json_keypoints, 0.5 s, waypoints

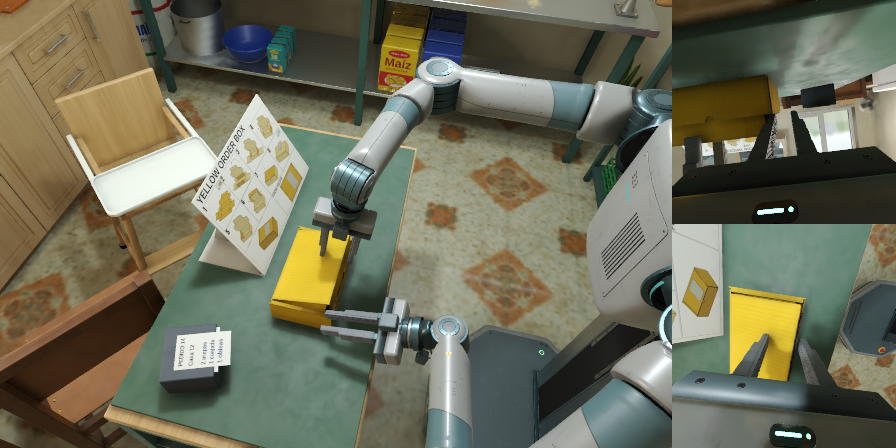R 648 20 119, 9 -1 -100, -100 0 -9, 56. L 623 185 98, 96 -2 -29, 2 100 -1, 26. Base. Camera 524 606 1004, 13 -60 -79, -97 -24 2
{"right": {"points": [636.4, 20.7, 238.9, 685.6, 19.7, 123.1, 610.0, 19.6, 115.9]}, "left": {"points": [508.2, 187.8, 132.3, 623.5, 208.4, 97.4, 622.6, 162.1, 97.7]}, "base": [0.0, 0.0, 0.000]}

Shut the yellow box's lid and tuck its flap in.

{"right": {"points": [617.9, 21.9, 210.6, 662.0, 20.9, 92.8, 586.6, 20.9, 88.7]}, "left": {"points": [513.8, 221.6, 171.4, 629.0, 242.3, 136.3, 628.1, 196.1, 136.5]}, "base": [0.0, 0.1, 0.001]}
